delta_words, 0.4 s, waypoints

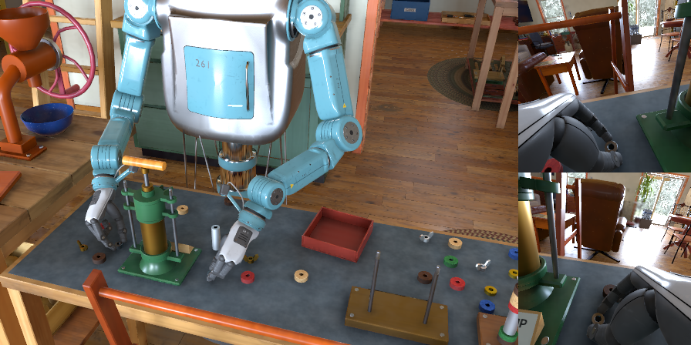R -354 773 967, 45 85 -29, -54 0 -84, 10, tips 15 29 124, 16 63 126, 7 45 63. L -108 773 857, -53 85 5, 8 -1 100, 9, tips 15 -29 125, 16 -61 126, 7 -45 63. Base. Camera 788, 0 51 86, 100 0 0

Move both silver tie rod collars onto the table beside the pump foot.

R right 0 open 9t500494500i499507500m499499509 L down 1 open 19t500512499i499485498m500501508 B500500500
